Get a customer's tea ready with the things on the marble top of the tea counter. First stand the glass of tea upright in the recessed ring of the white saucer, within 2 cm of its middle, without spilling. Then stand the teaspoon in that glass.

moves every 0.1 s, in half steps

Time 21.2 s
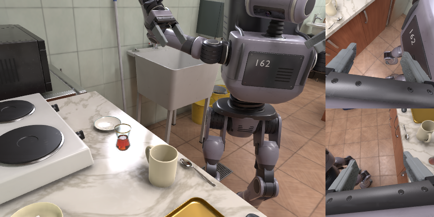C527 R516551474552566446429499430094e499559559 L631544454428568514526508596094e716561441

hold
R497506495500502500500
R491514487500508500500
R479528471502516501500
R468544458504522501497
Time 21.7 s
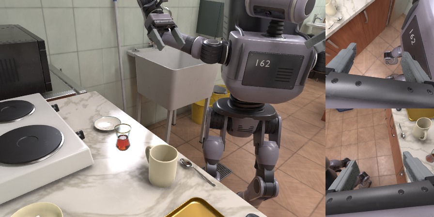C527 R514555469548567443424499435091e499559559 L631544454428568514526508596094e716561441

R456562440504530501500
R445574427504540501484
R439580421504544501500
R435584418504546501500
R435586418504546501500
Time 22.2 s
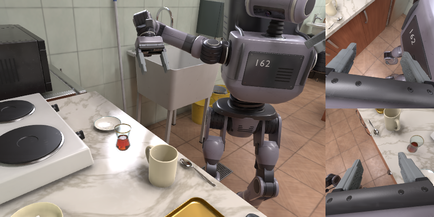C527 R499574450525569432406501466075e498555557 L631544454428568514526508596094e716561441

R437588419506546502500
R441590420506546502500
R446592423504546501500e474496437
R456586434502542501500e475508439
R465576445502536501500
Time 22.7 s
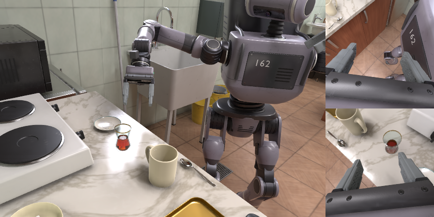C527 R485597431498572431400501504075e492553542 L631544454428568514526508596094e716561441

R476560460502528501500
R485542473502518501500
R492522485502510501500
hold
R500500500499502502500
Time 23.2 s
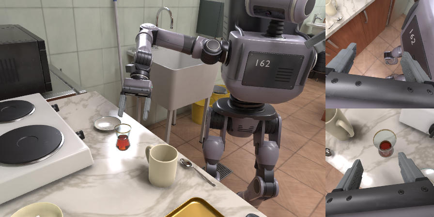C527 R482605426489573433401500516075e489556534 L631544454428568514526508596094e716561441

hold
R500500500
hold
hold
R489502495
R478508488
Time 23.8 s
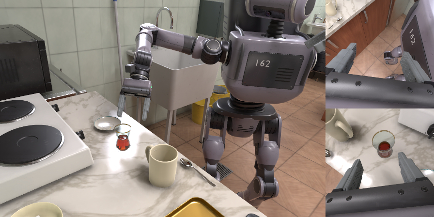C527 R480605426489573433401500516075e489556534 L631544454428568514526508596094e716561441

R474524474
R473540462
R480552451
R488556447
R493552450
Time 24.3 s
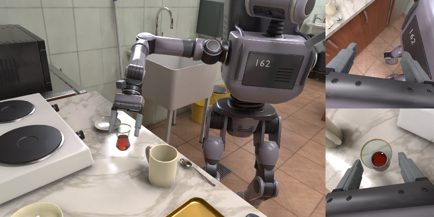C527 R475616414489573433401500516075e487565524 L631544454428568514526508596094e716561441

R495544459
R495530474
R498518485
R498508493
hold
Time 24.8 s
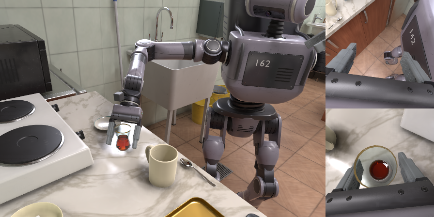C527 R474622409489573433401500516075e486571517 L631544454428568514526508596094e716561441

hold
R500498500
R500498500500500500469
hold
hold
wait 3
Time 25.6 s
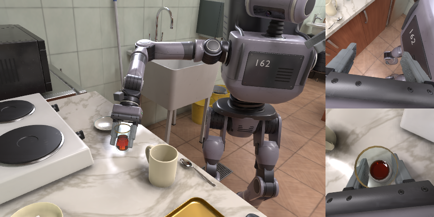C527 R474622409489573433401500516048e486571517 L631544454428568514526508596094e716561441

hold
R499494502
R499486502500502500500
R494472509500506500500
R489464516500514500500
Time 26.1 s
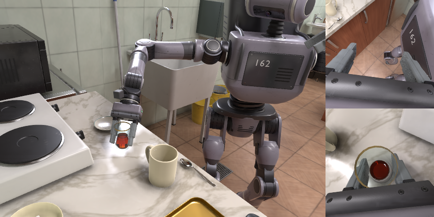C527 R474619410488573433402500518048e486570518 L631544454428568514526508596094e716561441

R480460528500522500500
R475462537500532500500
R469472545500540500500
R465486551501546498500
R465498553501550498500
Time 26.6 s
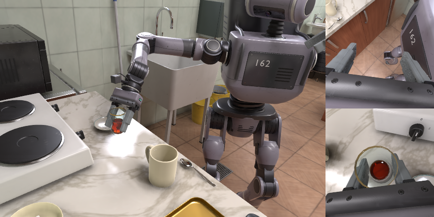C527 R467612420468573440411500546048e487564524 L631544454428568514526508596094e716561441

R465502553500552500500
R467504553500552500500
R467504553500552500500
R467506553501552498500
R467506553501550498500
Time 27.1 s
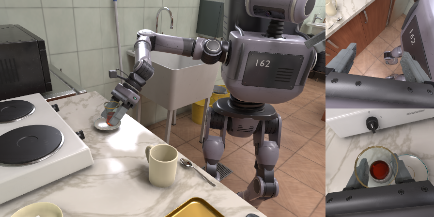C527 R458612434445573460442500581048e487562527 L631544454428568514526508596094e716561441

R469506554502546501500
R474510551502542501500
R478512542500532500500
R483514533500522500500
R487510523
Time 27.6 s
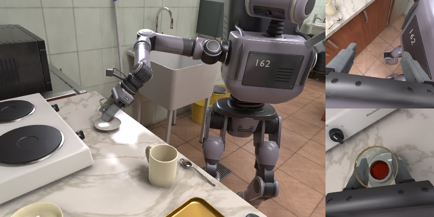C527 R452615446435573480471500596048e487561527 L631544454428568514526508596094e716561441

R492508512500504500500
R496504505
R499502502
hold
hold
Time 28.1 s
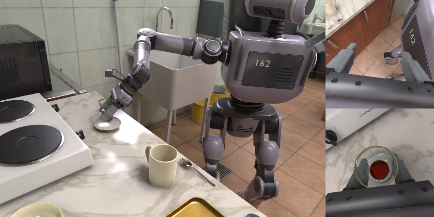C527 R451616447434573481473500596048e487561528 L631544454428568514526508596094e716561441

R500502500
R502506501
R502510501
R502512501
R502512501
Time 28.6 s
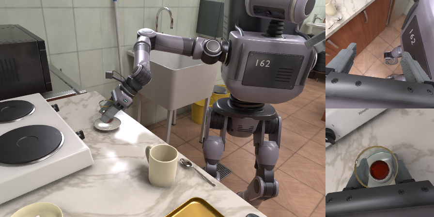C527 R451618447434573481473500596048e487561528 L631544454428568514526508596094e716561441

R502512501
R500510500
R500510500
R500510500
R500510500
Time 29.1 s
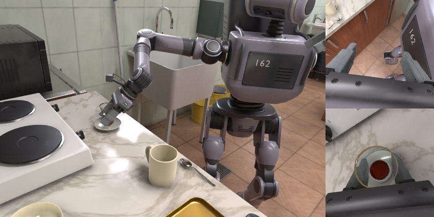C527 R451621447434573481473500596049e487562527 L631544454428568514526508596094e716561441

R500500500
hold
hold
hold
hold
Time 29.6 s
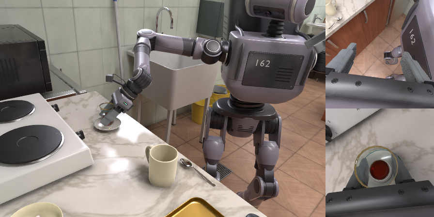C527 R451621447434573481473500596048e487562527 L631544454428568514526508596094e716561441

hold
R500500500500500500527
hold
hold
hold
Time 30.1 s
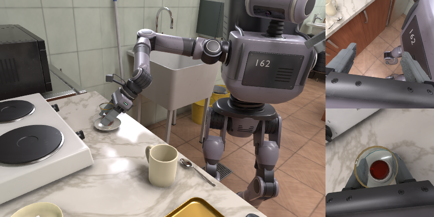C527 R451621447434573481473500596066e487562527 L631544454428568514526508596094e716561441

hold
hold
hold
hold
R508492502
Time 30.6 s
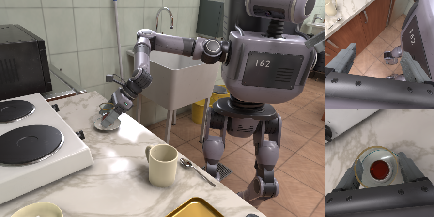C527 R451621447434573481473500596075e487562527 L631544454428568514526508596094e716561441

R515482504
R529464508
R542452512
R555440513502500499500
R561436511502496499500
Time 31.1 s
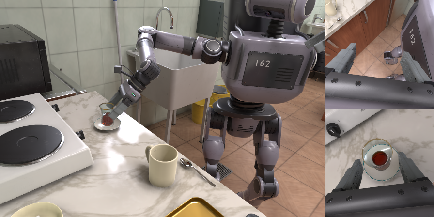C527 R460611450434573482473500596075e488558530 L631544454428568514526508596094e716561441

R566442495507486498500
R568454479513476497500
R570470455522462494500
R573480439527452493500
R573486431529444491500
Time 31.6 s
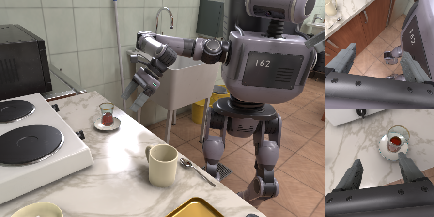C527 R478600442443579477449488585075e487564523 L631544454428568514526508596094e716561441

R574490427531442492500
R574490427531440492500
R576490425531440492495
R573492429531440492500e529528394
R575496429531442492488e534506399
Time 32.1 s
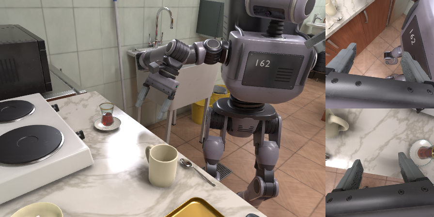C527 R497598424464590476412476542075e490578497 L631544454428568514526508596094e716561441

R573502431531444492500e535484408
R575512429529444493493e538472415
R573522429527446493500e540466424
R573528431527448493493e551480421
R573530431527450493500e564492416
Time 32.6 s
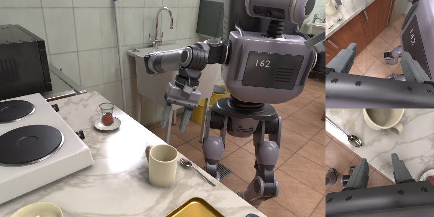C527 R516601405481597488403479489049e501572475 L631544454428568514526508596094e716561441

R575534431527450493493
R573534431525450492500
R570534432525450492500
R563530436522454494500
R554526446520462495500
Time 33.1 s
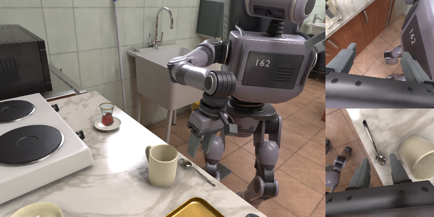C527 R535610388490599505417495444042e525570454 L631544454428568514526508596094e717561441

R538518461513472497500
R523512475509482498500
R509506488
R503502497500498500500
R498500499
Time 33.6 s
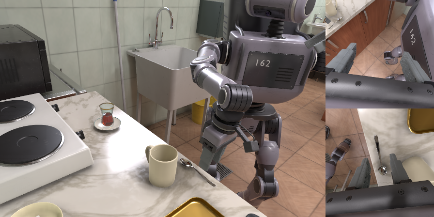C527 R541613382491599512426501433042e541567447 L631544454428568514526508596094e717561441

hold
R498502499500500500494
R499510502
R499524504500500500489
R498538506
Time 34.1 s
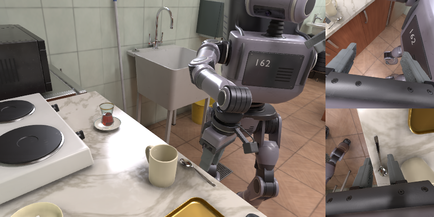C527 R541615382491599511426501433031e539568447 L631544454428568514526508596094e717561441

R498548508500502500497
R498546506
R497536503
R500524500
R500516500
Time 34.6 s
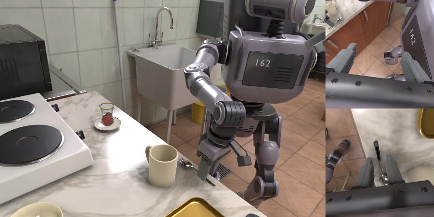C527 R540625383491599511425501433028e537574449 L631544454428568514526508596094e717561441

hold
hold
hold
R500502500
R500504500
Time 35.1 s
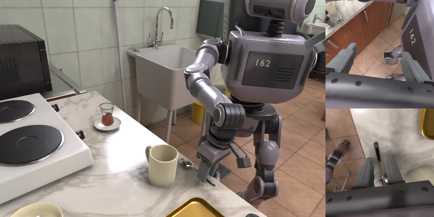C527 R540626383491599511425501433028e537574449 L631544454428568514526508596094e717561441

R500506500
R500506500
R500506500
R501506498
R501506498
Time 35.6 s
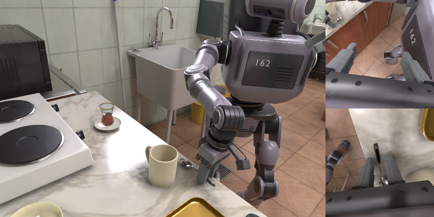C527 R540627383491599511425501433028e537575449 L631544454428568514526508596094e717561441

R502506501
R499506502
R500506500
R500508500
R500500500
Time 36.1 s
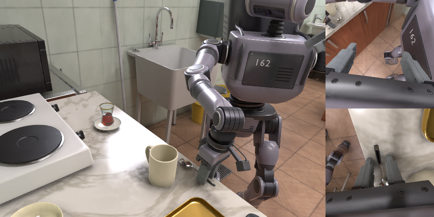C527 R540628383491599511425501433028e537575449 L631544454428568514526508596094e717561441

hold
hold
hold
hold
hold
